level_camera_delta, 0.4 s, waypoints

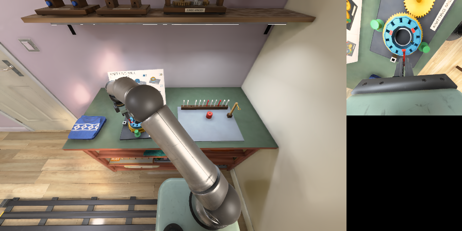R -297 579 476, 0 100 0, 55 0 -83, 4. Base. Head 0 50. Camera 724, 0 77 64, 100 0 0

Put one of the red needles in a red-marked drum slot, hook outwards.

R501530501500500500496
